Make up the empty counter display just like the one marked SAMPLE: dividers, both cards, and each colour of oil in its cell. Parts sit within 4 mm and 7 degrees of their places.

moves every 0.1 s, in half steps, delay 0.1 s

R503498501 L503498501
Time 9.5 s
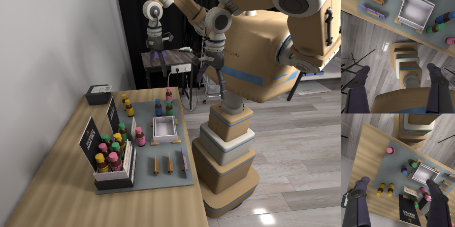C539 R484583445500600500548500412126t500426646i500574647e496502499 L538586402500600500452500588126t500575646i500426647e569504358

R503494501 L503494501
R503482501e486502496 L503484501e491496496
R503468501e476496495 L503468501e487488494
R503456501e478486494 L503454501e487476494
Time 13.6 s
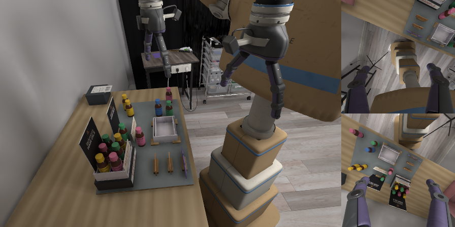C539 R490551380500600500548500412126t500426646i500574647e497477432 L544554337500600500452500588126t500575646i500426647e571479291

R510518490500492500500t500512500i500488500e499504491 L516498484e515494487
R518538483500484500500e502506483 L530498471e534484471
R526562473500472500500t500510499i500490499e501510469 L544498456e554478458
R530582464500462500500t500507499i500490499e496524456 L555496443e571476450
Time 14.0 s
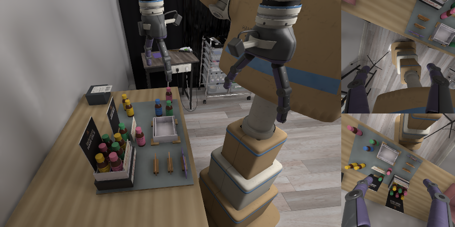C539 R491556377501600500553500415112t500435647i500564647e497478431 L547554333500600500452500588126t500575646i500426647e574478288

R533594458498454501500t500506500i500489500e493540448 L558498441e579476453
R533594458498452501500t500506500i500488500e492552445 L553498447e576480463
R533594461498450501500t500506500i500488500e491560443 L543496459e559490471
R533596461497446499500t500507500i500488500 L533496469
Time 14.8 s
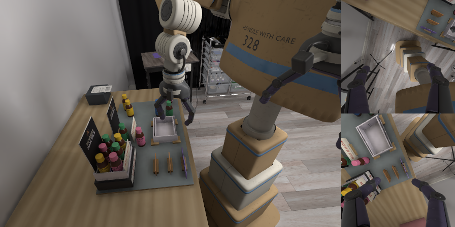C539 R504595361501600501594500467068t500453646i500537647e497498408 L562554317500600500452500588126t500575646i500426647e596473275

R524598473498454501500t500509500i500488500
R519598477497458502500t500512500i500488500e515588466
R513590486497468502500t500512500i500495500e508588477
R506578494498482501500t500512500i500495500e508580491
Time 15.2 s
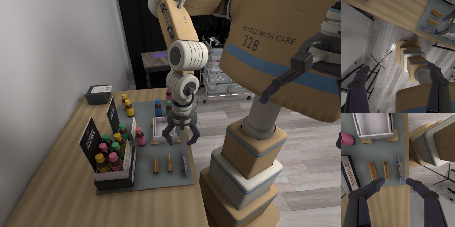C539 R509616354500600501600500500042t500464646i500523647e501513398 L562554317500600500452500588126t500575646i500426647e596473275

R502558499498492501500t500512500e507562496
R502544503t500503499i500492498e504550500
R502518503t500512496i500479492e501528502
R502506503t500503499i500496498
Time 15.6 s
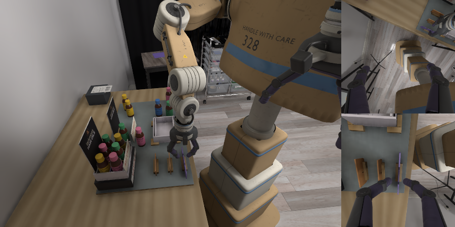C539 R509630353500600501600500509023t500478646i500518646e503527396 L562554317500600500452500588126t500575646i500426647e595473275

Rt500510497i500490496
Rt500497502i500512504
hold
hold
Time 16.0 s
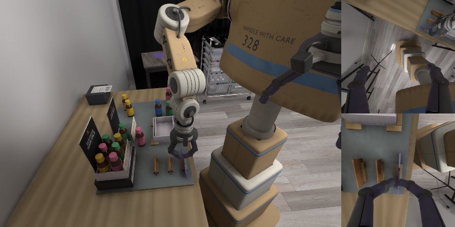C539 R510631353500600500600500509006t500486643i500508643e502529396 L562554317500600500452500588126t500575646i500426647e595473275

hold
hold
R502496503 L503494505
hold
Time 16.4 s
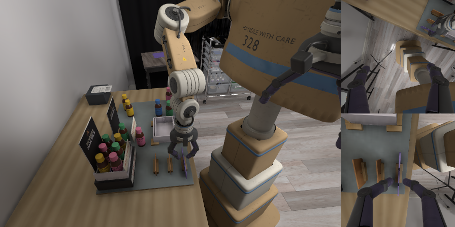C539 R510631353500600500600500509021t500481646i500518646e502528397 L562554317500600500452500588126t500575646i500426647e595473275

R500496504
hold
hold
R505508504t500504500i500496500
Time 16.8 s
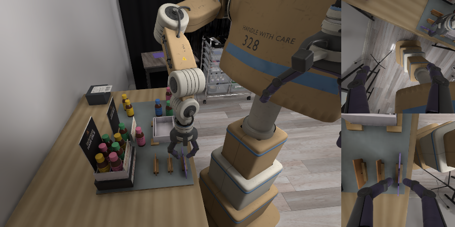C539 R510630353500600500600500509021t500481646i500518646e502528397 L562554317500600500452500588126t500575646i500426647e596473275

R506518506
R505522504t500504500i500496500
R502520503t500504500i500496500
R501518502t500504500i500496500
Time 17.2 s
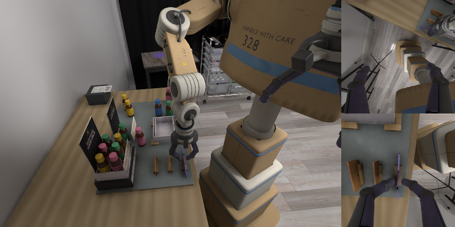C539 R510634354500600501600500509013t500485646i500514646e503531396 L562554317500600500452500588126t500575646i500426647e596473275

R501514502t500504500i500496500
R502508503t500504500i500496500e502518503
Rt500504500i500496500e498516508
Rt500504500i500496500
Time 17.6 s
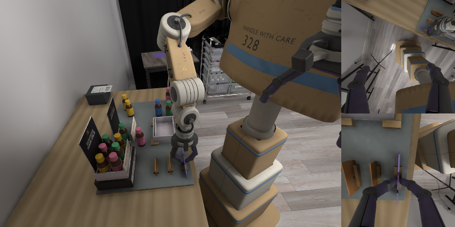C539 R510637354500600500600500509003t500490646i500510646e504534396 L562554317500600500452500588126t500575646i500426647e596473275

R499498503t500504500i500496500
R499496503t500502499i500496498
R502492503t500506497i500489495
R500476504t500511494i500482490
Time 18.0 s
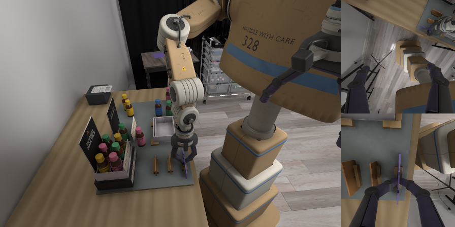C539 R510637354500600500600500509000t500492646i500508647e504535397 L562554317500600500452500588126t500575646i500426647e596473275

R498462508
R491454524499500498500t500512494i500482491
R483452547
R472456571
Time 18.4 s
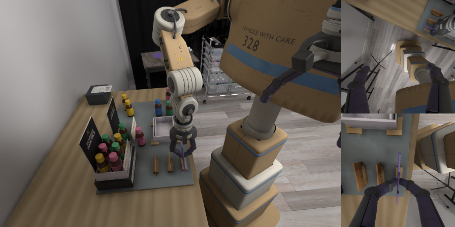C539 R509630357500600500600500509000t500493645i500507646e500530400 L562554317500600500452500588126t500575646i500426647e596473275

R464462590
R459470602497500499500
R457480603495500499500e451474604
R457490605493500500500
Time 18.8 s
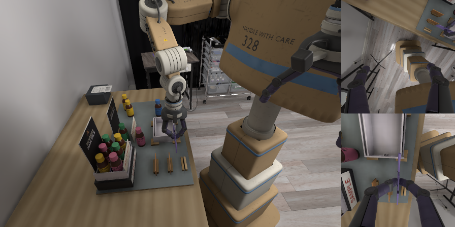C539 R501623375500600498600500509000t500493645i500507646e488524416 L562554317500600500452500588126t500575646i500426647e596473275

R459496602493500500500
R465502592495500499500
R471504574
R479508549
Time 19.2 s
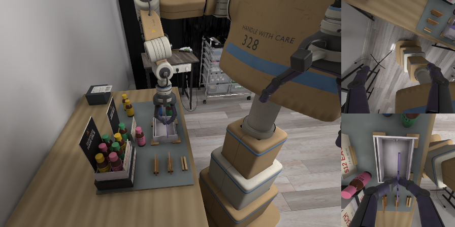C539 R492623394501600493600500509000t500493645i500507646e481521440 L562554318500600500452500588126t500575646i500426647e595473275

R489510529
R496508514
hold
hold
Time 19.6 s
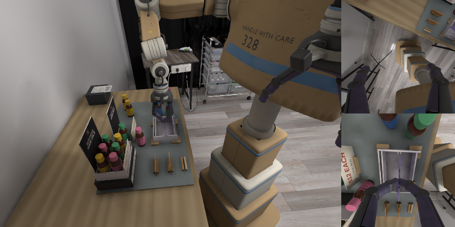C539 R490625400501600493600500509000t500494645i500505645e481522447 L562554318500600500452500588126t500575646i500426647e595473275

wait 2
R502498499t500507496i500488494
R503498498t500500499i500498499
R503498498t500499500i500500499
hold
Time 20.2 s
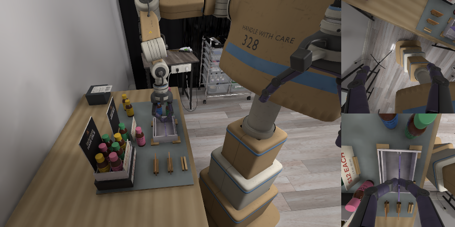C539 R490625400501600493600500509000t500492645i500506645e481522447 L562554318500600500452500588126t500575646i500426647e595473275

hold
Ri500498500
R503498501497500499500t500490501i500511502
R504502502487498501500
R506504503477498500500
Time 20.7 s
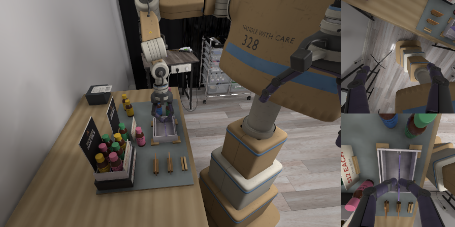C539 R490625399501600492600500509007t500487646i500511646e481522447 L562554318500600500452500588126t500575646i500426647e595473275

R506506503471498498500
R505506504474498499500i500501500
R503512501484498500500t500501500
R504520495
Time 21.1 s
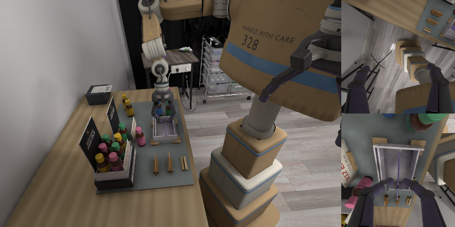C539 R490627400502597474599501510018t500482646i500517647e482526460 L562554318500600500452500588126t500575646i500426647e595473275

R502520492
R503516494
R502508496
hold
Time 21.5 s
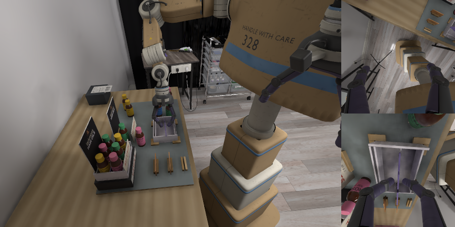C539 R491631398502596473599501511017t500483646i500517647e482529460 L561554318500600500452500588126t500575646i500426647e595473275

hold
hold
R503498501t500505500i500494500
hold
Rt500505500i500494500
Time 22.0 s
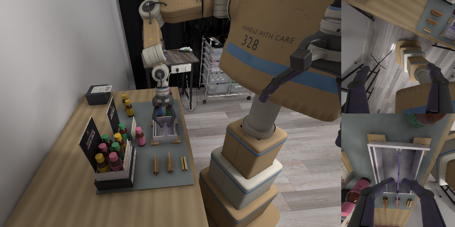C539 R491632398502596473599501511012t500486646i500515647e482530460 L562554318500600500452500588126t500575646i500426647e595473275

R502498499t500505500i500494500
Rt500505500i500494500e498496492
Rt500505500i500494500
R503496501t500502499i500496498
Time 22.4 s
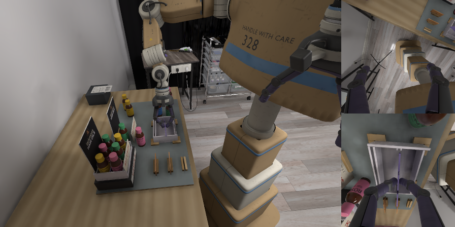C539 R490632398502596473599501511001t500491646i500509647e482530460 L562554318500600500452500588126t500575646i500426647e595473275

R503492501t500506496i500489494
R503488501507502500500t500511494i500482490
R501484502514502501500t500512494i500481490
R500478500523502500500i500482491
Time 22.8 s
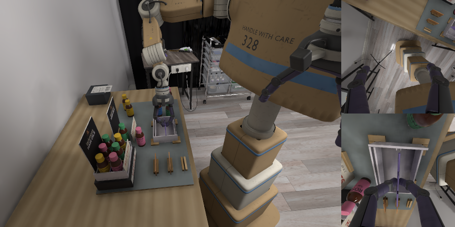C539 R491630399502597476599501510000t500492645i500507646e482528459 L562554318500600500452500588126t500575646i500426647e596473275

R498474501529502502500
R498474501530502504500
R499476503527502503500
R499484503517500502500
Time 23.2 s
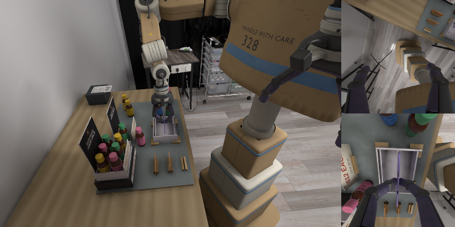C539 R490626399500600495600500509000t500492645i500506646e481524447 L562554318500600500452500588126t500575646i500426647e595473275

R501494502507500500500
hold
hold
hold
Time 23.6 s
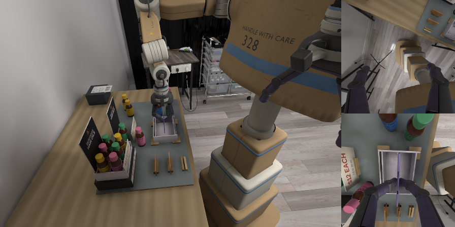C539 R490625400500600500600500509000t500492645i500506646e481522442 L562554318500600500452500588126t500575646i500426647e596473275

hold
R503500501501500497500
R503502501500500493500
R500506500500498493500
R501506502
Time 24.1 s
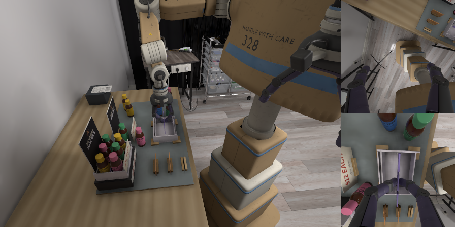C539 R490626399503600500600497509000t500492645i500506646e481523442 L562554318500600500452500588126t500575646i500426647e596473275

R502504503
R502502503
R502504503503502501500
R501504502504502500500
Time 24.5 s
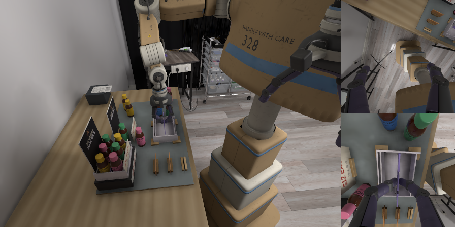C539 R490627400504600501599496509000t500492645i500506646e481524442 L562554318500600500452500588126t500575646i500426647e596473275

R502504499507500500500
R503504498507500500500
R503506498505500501500
R503506498504500500500
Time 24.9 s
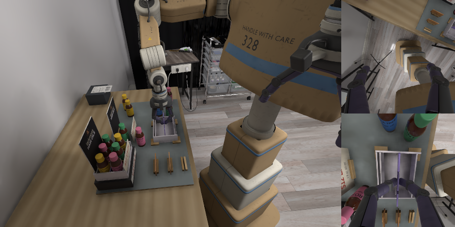C539 R490629400504600505600496508000t500492645i500506646e481525438 L562554318500600500452500588126t500575646i500426647e596473275

R502506499503500501500
R502508499
R503508501
R501508502
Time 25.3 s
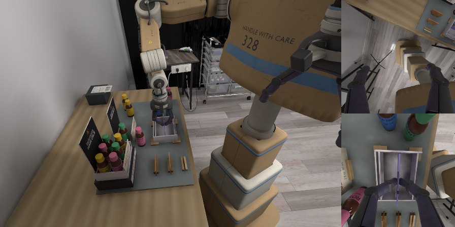C539 R490631399504600507600496508000t500492645i500506646e482526436 L562554318500600500452500588126t500575646i500426647e596473275

R501508502
R503508501
R503508501
R503508501
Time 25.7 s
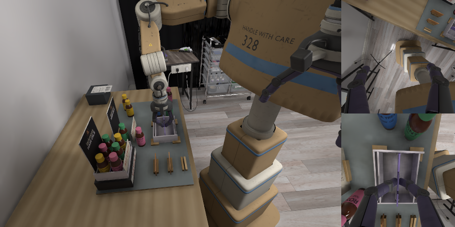C539 R490633399504600507600496508000t500492645i500506646e482528435 L562554318500600500452500588126t500575646i500426647e596473275

R503508501
R501508502
R501508502
R501506502
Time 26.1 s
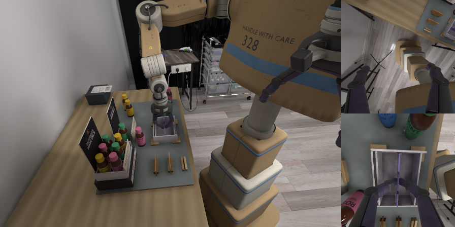C539 R490635399504600507600496508000t500492645i500506646e482529435 L562554318500600500452500588126t500575646i500426647e596473275

R503504501
hold
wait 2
R501500502t500506497i500491496
Rt500501500i500499500
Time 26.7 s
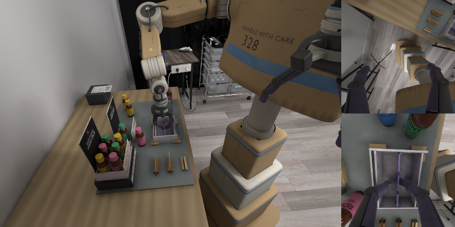C539 R490637399504600507600496508000t500492645i500506646e483530434 L562554318500600500452500588126t500575646i500426647e596473275

Rt500498500i500502500
R503494501t500496500i500504500
R503480501t500493500i500507500
R502466499t500493500i500507500e498474492
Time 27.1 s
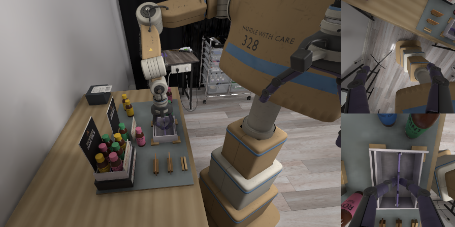C539 R490637399504600507600496508002t500490646i500509647e483530435 L562554318500600500452500588126t500575646i500426647e596473275

R504464486t500496500i500505500e500470484
R508470470i500502500e504482475
R513476442498500501500
R516482419497500502500
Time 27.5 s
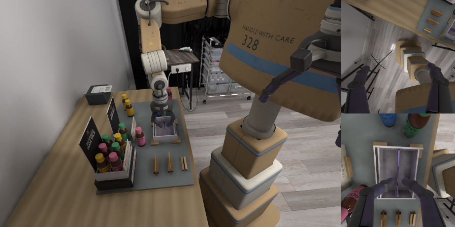C539 R490631396504600507600496508015t500484646i500515647e483525432 L562554318500600500452500588126t500575646i500426647e595473275

R517490405495500503500
R514498400495500503500
R514504404495500503500
R514506404493498504500
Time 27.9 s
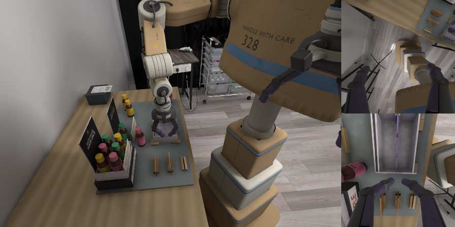C539 R493629377502600504600498508015t500484646i500515647e487527418 L562554317500600500452500588126t500575646i500426647e595473275

R512504417
R513504435497500502500
R509506456497500502500
R505508476
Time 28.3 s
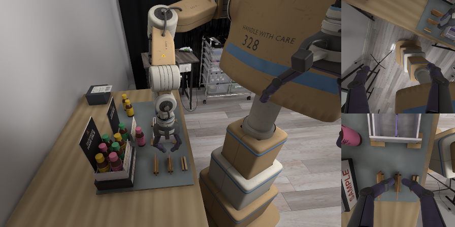C539 R496630359501600501600499509015t500484646i500515647e496530404 L562554317500600500452500588126t500575646i500426647e595473275

R503506489
R502502499
R502500503498500501500
hold
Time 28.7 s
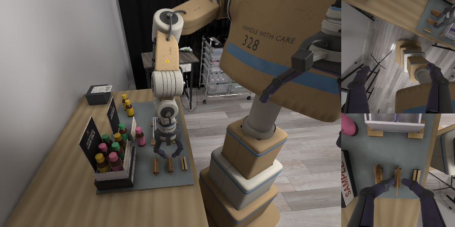C539 R496632356500600501600500509015t500484646i500515647e499532401 L562554317500600500452500588126t500575646i500426647e595473275

hold
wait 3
R499498505
hold
hold
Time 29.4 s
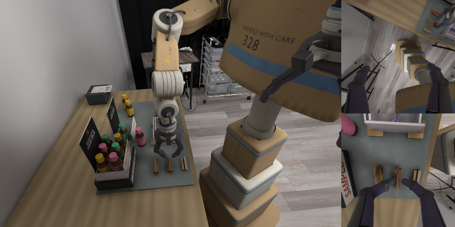C539 R496632356500600500600500509015t500484646i500515647e499532401 L562554317500600500452500588126t500575646i500426647e595473275

hold
R500510504t500504500i500495500
R500520504
R502522503t500504501i500495500
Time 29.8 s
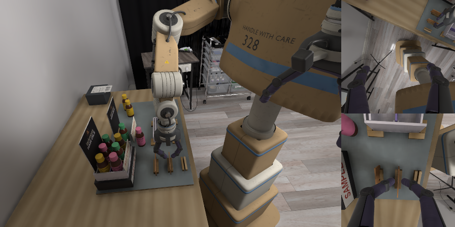C539 R496634356500600500600500509011t500486646i500513647e499533401 L562554317500600500452500588126t500575646i500426647e595473275

R501516502t500504501i500495500
R502510503t500505500i500495500
Rt500506500i500495500
Rt500503499i500496499
